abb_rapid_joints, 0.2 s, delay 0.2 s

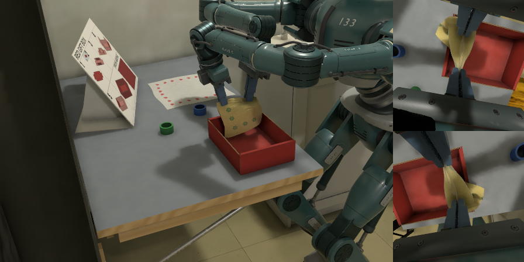R joints 94 31 -87 128 -96 94 -81, 348 -72 905, 21 -1 -98, -2 -100 0, 2. L joints 94 0 -87 69 105 -98 -111, 435 -68 915, -22 0 -98, 3 100 -1, 3. Torso joints 300. Base. Camera 919 1026 1488, -30 -82 -49, -92 37 -7
T_ROB_R: MoveAbsJ [94.0,30.6,-86.6,128.4,-96.1,94.3,-81.3], vmax, fine, tool0;
T_ROB_R: g_MoveTo 2.0;
T_ROB_L: MoveAbsJ [93.9,-0.5,-87.4,69.1,105.0,-97.9,-110.8], vmax, fine, tool0;
T_ROB_L: g_MoveTo 3.5;
Set_torso [299.8];
Set_base [0.0,0.0,0.0];

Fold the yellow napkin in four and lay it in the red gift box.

T_ROB_R: MoveAbsJ [92.3,25.1,-88.8,125.5,-98.7,93.9,-78.6], vmax, fine, tool0;
T_ROB_R: g_MoveTo 4.0;
T_ROB_L: MoveAbsJ [91.6,5.3,-87.7,75.4,103.4,-96.0,-110.9], vmax, fine, tool0;
T_ROB_L: g_MoveTo 4.7;
Set_base [0.2,0.0,0.0];
